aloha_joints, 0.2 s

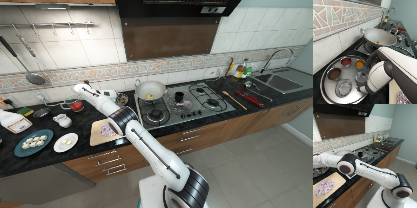R joints -35 60 40 -74 95 106, 820 311 81, 45 6 -89, 14 -99 0, 49, tips 22 18 177, 22 115 178, 9 62 105, -14 57 94, -31 55 85. Torso joints 524. Base. Head -16 42. Camera 23 135 679, 71 -21 -67, -28 -96 0
[-0.610, 1.046, 0.702, -1.299, 1.665, 1.850, 0.36, 0.022, 0.018, 0.177, 0.022, 0.115, 0.178, 0.009, 0.062, 0.105, -0.014, 0.057, 0.094, -0.031, 0.055, 0.085, 0.524, 0.000, 0.000, 0.000, -0.283, 0.731]

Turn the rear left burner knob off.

[-0.611, 1.044, 0.705, -1.299, 1.663, 1.853, 0.36, 0.022, 0.018, 0.177, 0.022, 0.115, 0.178, 0.009, 0.062, 0.106, -0.014, 0.057, 0.094, -0.030, 0.055, 0.085, 0.524, 0.000, 0.000, 0.000, -0.283, 0.731]
